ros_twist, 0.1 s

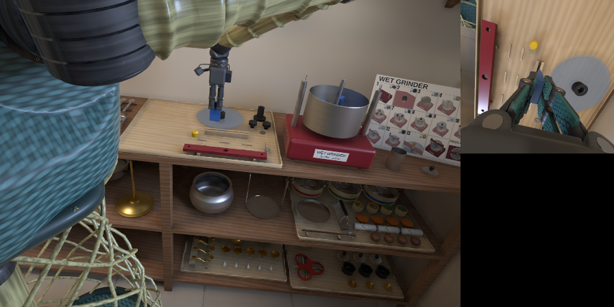R 678 85 140, 0 0 -100, 81 58 0, 13. Base. Camera -118 -574 581, 69 49 -54, 63 -77 10

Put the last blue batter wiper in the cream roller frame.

twist: {linear: {x: 0.071, y: -0.144, z: 0.170}, angular: {x: -0.01, y: 0.03, z: -0.38}}
gripper: {position: 0.000}
cmd_vel: {linear: {x: 0.000, y: 0.000}, angular: {z: 0.00}}
